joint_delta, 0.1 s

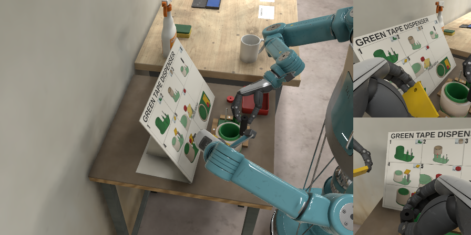R joints 62 32 -68 132 20 -82 118, 457 -2 161, 20 67 -71, 96 -28 0, 16, tips 15 33 124, 24 64 125, 7 64 126. L joints 75 35 -48 72 102 -79 -1, 557 140 203, -39 -44 -81, -74 67 0, 63, tips 15 -6 124, 21 -84 125, 4 -85 125. Torso joints 312. Base. Camera 653 776 989, 2 -69 -72, -100 0 -3

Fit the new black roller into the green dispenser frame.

R505592541518555542480485t501513496i499494498m500492497 L500500500500500500500485t501483499i500511499m499507499 B500500500
